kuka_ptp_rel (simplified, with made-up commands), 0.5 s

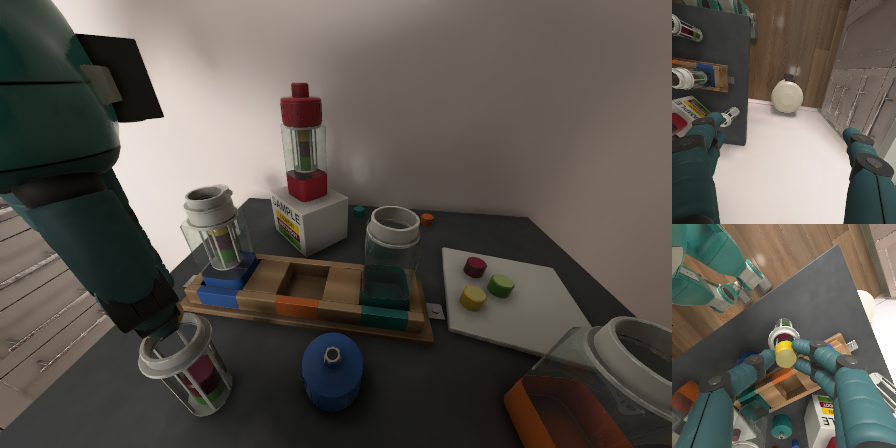R joints 102 12 -78 100 90 -85 53, 282 131 137, 0 0 -100, 57 82 0, 17, tips 0 -17 145, 12 16 147, -12 18 147. L joints 88 89 -59 92 104 -104 -64, 439 421 317, 1 0 -100, -1 100 0, 126, tips 0 75 145, 12 -74 147, -12 -74 147. Torso joints 480. Base. Head 4 33. Camera 197 6 255, 84 5 -55, 6 -100 0

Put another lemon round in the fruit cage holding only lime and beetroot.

R: PTP_REL {A1 -0.40, A2 -0.12, A3 -0.45, A4 0.06, A5 -0.48, A6 0.34, A7 0.10}
R: GRIP(2.3)
